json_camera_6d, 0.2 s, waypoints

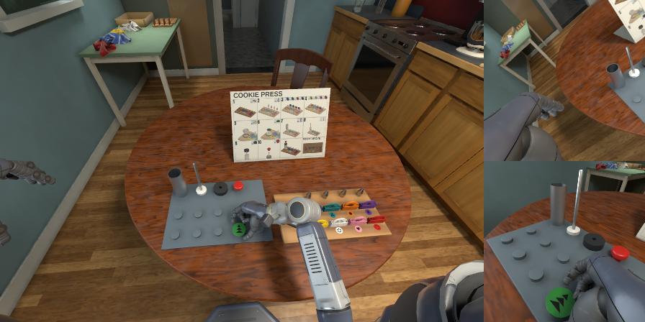R -7 222 636, -45 79 42, -57 -62 54, 37, tips 15 11 125, 15 82 125, 6 43 74, -10 40 66, -22 39 59. L -391 81 349, 0 68 73, 8 73 -68, 96, tips 15 12 123, 21 -106 124, 4 -106 125, -13 -107 122, -28 -104 102. Base. Camera 1391, 0 -68 -73
{"right": {"position": [-0.007, 0.222, 0.636], "rotation": [-0.686, -0.002, -0.727, -0.572, -0.617, 0.541], "gripper": 0.037, "thumb": [0.015, 0.011, 0.125], "index": [0.015, 0.082, 0.125], "middle": [0.006, 0.043, 0.074], "ring": [-0.010, 0.040, 0.066], "little": [-0.022, 0.039, 0.059]}, "left": {"position": [-0.391, 0.081, 0.349], "rotation": [0.997, -0.060, 0.055, 0.081, 0.728, -0.681], "gripper": 0.096, "thumb": [0.015, 0.012, 0.123], "index": [0.021, -0.106, 0.124], "middle": [0.004, -0.106, 0.125], "ring": [-0.013, -0.107, 0.122], "little": [-0.028, -0.104, 0.102]}, "base": [0.000, 0.000, 0.000]}

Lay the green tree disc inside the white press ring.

{"right": {"position": [-0.007, 0.224, 0.638], "rotation": [-0.687, -0.002, -0.727, -0.571, -0.617, 0.541], "gripper": 0.032, "thumb": [0.015, 0.014, 0.124], "index": [0.015, 0.080, 0.125], "middle": [0.006, 0.043, 0.073], "ring": [-0.010, 0.040, 0.066], "little": [-0.021, 0.039, 0.059]}, "left": {"position": [-0.391, 0.081, 0.349], "rotation": [0.997, -0.060, 0.055, 0.081, 0.728, -0.681], "gripper": 0.096, "thumb": [0.015, 0.012, 0.123], "index": [0.021, -0.106, 0.124], "middle": [0.004, -0.106, 0.125], "ring": [-0.013, -0.107, 0.122], "little": [-0.028, -0.104, 0.102]}, "base": [0.000, 0.000, 0.000]}
